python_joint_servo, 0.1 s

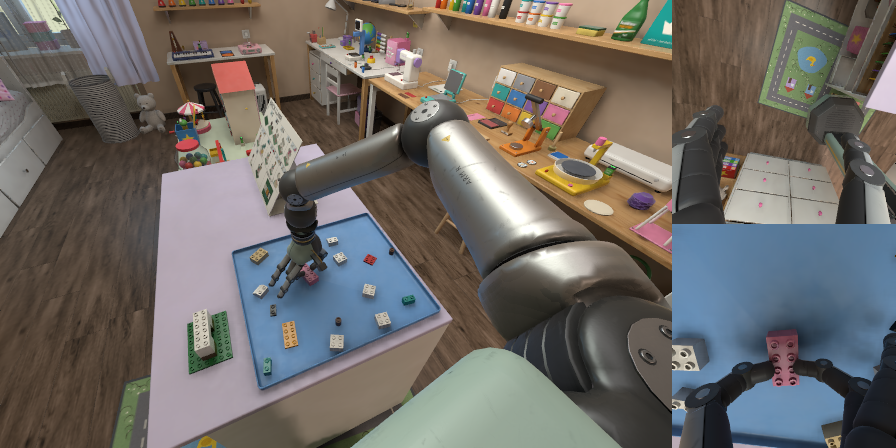R joints 98 29 -127 85 -57 9 49, 576 -225 25, 0 0 -100, -13 99 0, 17, tips 0 -18 129, 23 102 129, 0 17 131, -23 102 129. L joints -7 139 -13 100 -57 44 -159, 421 557 331, 0 0 -100, 0 -100 0, 126, tips 0 76 145, 23 -74 147, 0 -74 147, -23 -74 147. Torso joints 723. Base. Head -32 43. Camera 125 -42 675, 62 -38 -69, -52 -85 0
right.servo_j([1.705, 0.511, -2.221, 1.487, -0.993, 0.156, 0.858])
right.gripper.move(0.017)
right.move_thumb(0.000, -0.018, 0.129)
right.move_index(0.023, 0.102, 0.129)
right.move_middle(0.000, 0.017, 0.131)
right.move_ring(-0.023, 0.102, 0.129)
left.servo_j([-0.126, 2.423, -0.222, 1.740, -1.002, 0.764, -2.783])
left.gripper.move(0.126)
left.move_thumb(0.000, 0.076, 0.145)
left.move_index(0.023, -0.074, 0.147)
left.move_middle(0.000, -0.074, 0.147)
left.move_ring(-0.023, -0.074, 0.147)
torso.move(0.723)
base.move(0.000, 0.000, 0.000)
head.move(-0.550, 0.759)

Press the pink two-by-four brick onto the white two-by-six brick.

right.servo_j([1.707, 0.512, -2.220, 1.488, -0.996, 0.157, 0.858])
right.gripper.move(0.002)
right.move_thumb(0.000, -0.014, 0.126)
right.move_index(0.023, 0.097, 0.134)
right.move_middle(0.000, 0.008, 0.126)
right.move_ring(-0.023, 0.097, 0.133)
